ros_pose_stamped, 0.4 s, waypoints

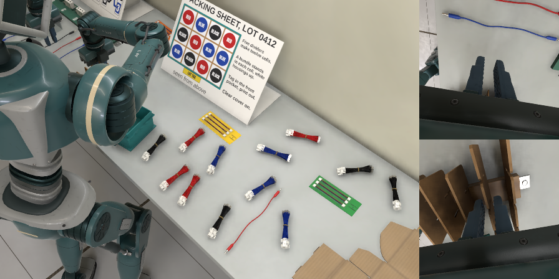R 470 67 65, 0 0 -100, 87 -50 0, 16. L 515 274 124, 0 0 -100, 86 -51 1, 16. Base. Camera -527 -618 1132, 60 17 -78, 28 -96 0
right_pose: {position: {x: 0.4701, y: 0.0665, z: 0.0646}, orientation: {x: -0.865, y: -0.502, z: 0.000, w: 0.000}}
right_gripper: {position: 0.0156}
left_pose: {position: {x: 0.5146, y: 0.2742, z: 0.1242}, orientation: {x: 0.869, y: 0.494, z: 0.001, w: 0.002}}
left_gripper: {position: 0.0159}
base: {forward: 0.0000, left: 0.0000, turn_left: 0.000}

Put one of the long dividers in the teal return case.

right_pose: {position: {x: 0.4702, y: 0.0664, z: 0.0646}, orientation: {x: -0.865, y: -0.502, z: 0.000, w: 0.000}}
right_gripper: {position: 0.0000}
base: {forward: -0.0001, left: 0.0000, turn_left: 0.000}
